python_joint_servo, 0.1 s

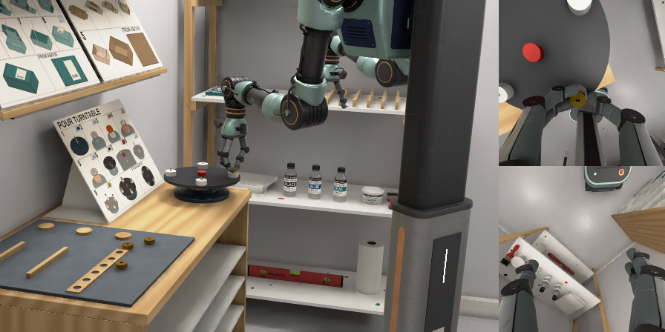R joints 36 3 74 3 -110 -91, 592 -261 227, 0 0 -100, 0 100 0, 126, tips 0 -75 146, 12 74 147, -12 74 147. L joints 10 -5 89 -5 -97 102, 478 208 97, 2 0 -100, 20 -98 0, 18, tips 0 17 145, 12 -13 146, -12 -25 146. Torso joints 936. Base. Camera -1157 1301 595, 79 -56 -25, -57 -82 3
right.servo_j([0.625, 0.054, 1.295, 0.046, -1.919, -1.588])
right.gripper.move(0.126)
right.move_thumb(0.000, -0.075, 0.146)
right.move_index(0.012, 0.074, 0.147)
right.move_middle(-0.012, 0.074, 0.147)
left.servo_j([0.166, -0.087, 1.553, -0.090, -1.695, 1.773])
left.gripper.move(0.018)
left.move_thumb(0.000, 0.017, 0.145)
left.move_index(0.012, -0.013, 0.146)
left.move_middle(-0.012, -0.025, 0.146)
torso.move(0.936)
base.move(0.000, 0.000, 0.000)

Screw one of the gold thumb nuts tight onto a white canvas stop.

right.servo_j([0.624, 0.053, 1.296, 0.045, -1.920, -1.588])
left.servo_j([0.154, -0.071, 1.629, -0.073, -1.757, 1.767])
left.gripper.move(0.034)
left.move_thumb(0.000, 0.024, 0.145)
left.move_index(0.012, -0.026, 0.146)
left.move_middle(-0.012, -0.031, 0.146)
